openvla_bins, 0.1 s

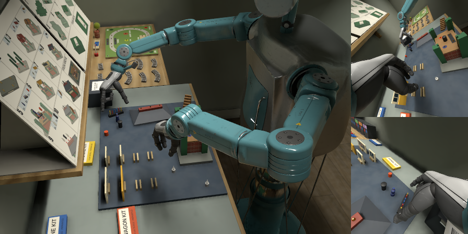R -256 -51 1507, 22 94 27, -86 31 -40, 65, tips 15 -8 124, 15 101 125, 6 44 75. L -27 100 1129, -3 78 63, 62 51 -59, 25, tips 15 -27 124, 22 -67 125, 5 -67 126. Base. Camera 915, -1 -80 -60

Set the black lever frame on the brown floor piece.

128 128 128 128 128 128 149 128 127 127 128 128 128 128 128 128 128 128 128 128 128 128 67 128 128 128 128 128 128 128 128 128 128 128 128
